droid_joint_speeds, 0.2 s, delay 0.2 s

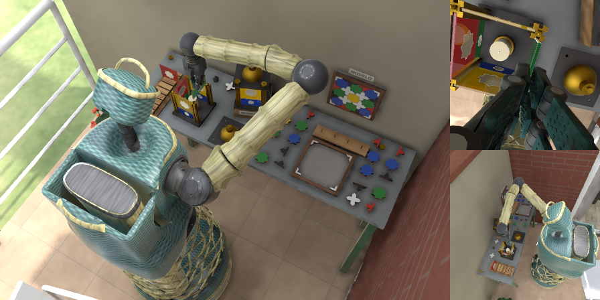R joints 120 26 80 125 -66 -79 -84, 499 52 227, 0 0 -100, -6 -100 0, 3. Torso joints 617. Base. Camera -401 -694 1678, 40 29 -87, 49 -87 -6

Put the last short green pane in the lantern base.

[0.00, 0.00, -0.01, 0.01, 0.00, 0.01, 0.01, 1.00, 0.000, 0.000, 0.000, 0.00]
